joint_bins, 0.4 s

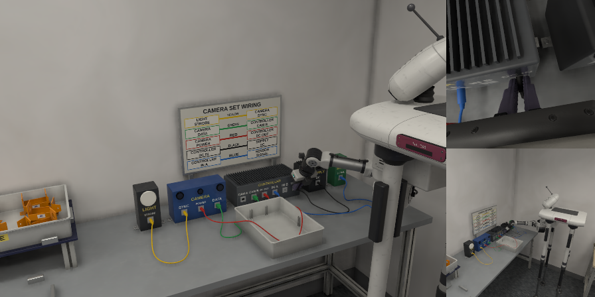R joints 60 76 -87 111 52 -76 51, 827 -35 54, 55 0 -84, 0 -100 0, 11. Torso joints 605. Base. Camera -620 947 838, 87 -37 -32, -40 -92 -3

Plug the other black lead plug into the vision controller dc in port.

128 128 128 128 127 128 129 60 128 128 128 128
